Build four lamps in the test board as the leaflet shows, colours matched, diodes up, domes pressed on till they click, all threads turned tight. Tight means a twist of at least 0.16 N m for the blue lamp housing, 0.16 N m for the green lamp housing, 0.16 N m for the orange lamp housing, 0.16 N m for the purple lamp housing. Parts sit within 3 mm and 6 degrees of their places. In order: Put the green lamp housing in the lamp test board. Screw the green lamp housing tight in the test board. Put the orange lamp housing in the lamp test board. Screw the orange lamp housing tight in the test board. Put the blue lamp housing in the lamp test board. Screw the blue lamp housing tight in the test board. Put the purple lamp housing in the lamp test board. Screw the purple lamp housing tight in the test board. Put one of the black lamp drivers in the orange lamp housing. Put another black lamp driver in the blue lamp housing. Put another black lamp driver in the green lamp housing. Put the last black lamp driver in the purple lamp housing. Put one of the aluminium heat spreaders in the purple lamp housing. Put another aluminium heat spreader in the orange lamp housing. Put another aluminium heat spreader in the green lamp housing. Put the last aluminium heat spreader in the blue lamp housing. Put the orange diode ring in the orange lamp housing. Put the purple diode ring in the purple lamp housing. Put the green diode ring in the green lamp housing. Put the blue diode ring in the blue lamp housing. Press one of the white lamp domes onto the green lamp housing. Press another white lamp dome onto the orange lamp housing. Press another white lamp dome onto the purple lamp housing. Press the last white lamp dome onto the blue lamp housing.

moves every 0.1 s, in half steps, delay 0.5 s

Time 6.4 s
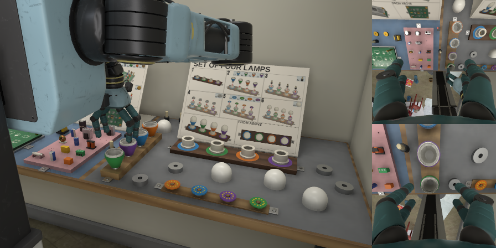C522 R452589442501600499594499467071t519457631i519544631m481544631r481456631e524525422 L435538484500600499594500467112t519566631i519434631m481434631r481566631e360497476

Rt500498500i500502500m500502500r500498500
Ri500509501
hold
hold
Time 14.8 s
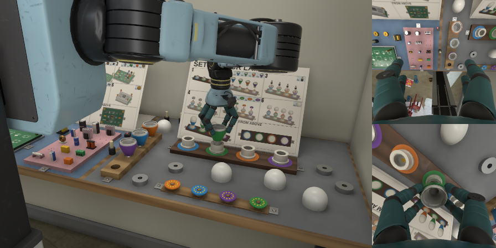C522 R528595471500600500401500485037t519473630i519527630m481527630r481473631e544522398 L435538483500600499594500467112t519566631i519434631m481434631r481566631e360497476

R498500500500544500500i502482495m502480494r502520494
Ri502482495m502480494r502520494
Ri502482495m502480495r502520494
Ri502482495m502480495r502520494
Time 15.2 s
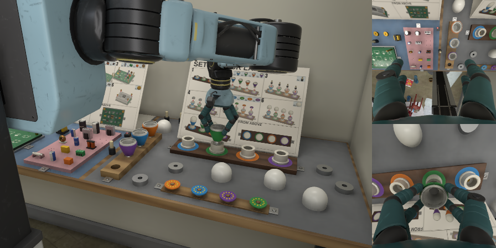C522 R528595471500600500419500559037t519473630i519527630m481527630r481473631e544522398 L435538483500600499594500467112t519566631i519434631m481434631r481566631e360497476

Rt499508498i501486496m501485496r501515496
Rt500503499i500495499m500495499r500505499
Rt500499500i500501500m500501500r500499500
R498500500t500497500i500503500m500503500r500497500
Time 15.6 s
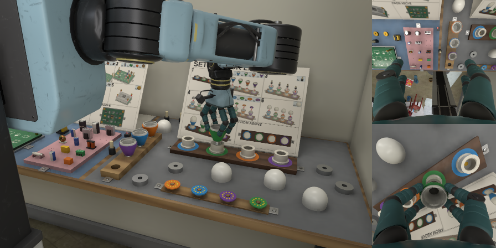C522 R528595471500600500439500579039t519472630i519527630m481528630r481472631e543523398 L435538483500600499594500467112t519566631i519434631m481434631r481566631e360497476

Rt500497500i500504500m500504500r500497500
hold
Rm500502500
Rt500499500r500499500
R498498498500494500500
R498498498500458500500
R498498498500418500500
R498498498500388500500i500501500
R498498498500378500500m500501500
R498498500500374500500t500499501i500502501e500490504
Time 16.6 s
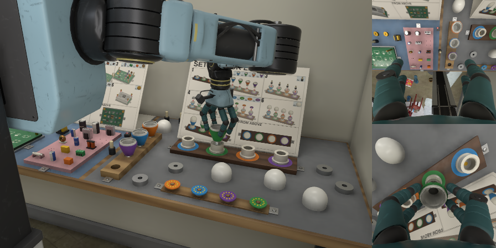C522 R527595471500600500439500579046t519469630i519531630m481531630r481468631e543523398 L435538484500600499594500467112t519566631i519434631m481434631r481566631e360497476

R498500500502374500500m500501501
R498498500502374500500r500499501
R498498498500374500500
R498498498500372498500r500499500
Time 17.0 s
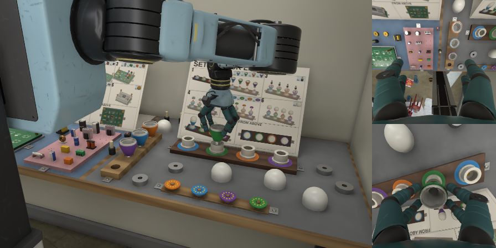C522 R527595471500600500406500533047t519468630i519531630m481532630r481468631e543523398 L435538484500600499594500467112t519566631i519434631m481434631r481566631e360497476

R498498498500372498500
R498498498500374500500
R498498498500374500500
R498500498500374500500
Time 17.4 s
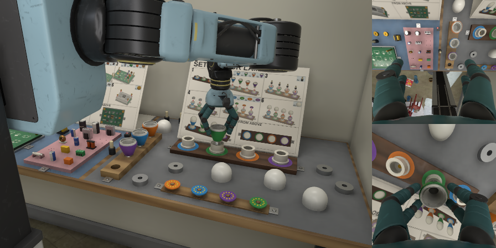C522 R527595471500600500405500467049t519467631i519533631m481533631r481467631e544521398 L435538484500600499594500467112t519566631i519434631m481434631r481566631e360497475

R498500498500374500500e497496508
R498500498500374500500
R498498498500374500500
R498498498502374500500
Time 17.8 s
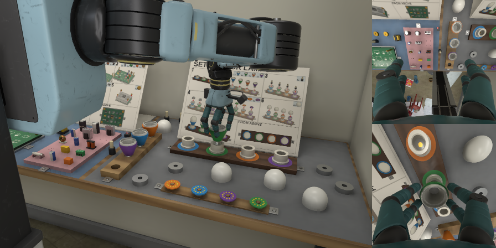C522 R527595471500600500454500411049t519467631i519533631m481533631r481467631e544521398 L435538484500600499594500467112t519566631i519434631m481434631r481566631e360497475

R498498498502374500500
R498498498500372500500
R498498498500372500500
R498498500500374500500e497494508
